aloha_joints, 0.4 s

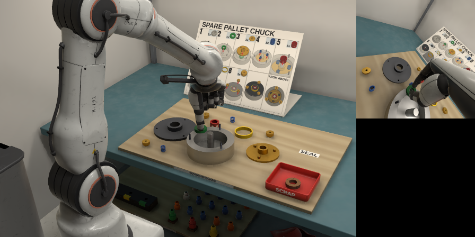R joints 9 6 121 37 35 -83, 587 19 87, -1 0 -100, 87 49 -1, 3, tips 21 50 176, 23 83 178, 9 64 89, -14 61 80, -31 60 72. Torso joints 481. Base. Camera -450 -595 776, 72 49 -49, 53 -85 -6
[0.151, 0.108, 2.119, 0.653, 0.613, -1.450, 0.02, 0.021, 0.050, 0.176, 0.023, 0.083, 0.178, 0.009, 0.064, 0.089, -0.014, 0.061, 0.080, -0.031, 0.060, 0.072, 0.481, 0.000, 0.000, 0.000]

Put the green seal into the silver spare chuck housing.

[0.152, 0.105, 2.124, 0.662, 0.611, -1.467, 0.19, 0.021, 0.033, 0.177, 0.022, 0.100, 0.178, 0.009, 0.062, 0.105, -0.014, 0.057, 0.089, -0.030, 0.055, 0.083, 0.481, 0.000, 0.000, 0.000]
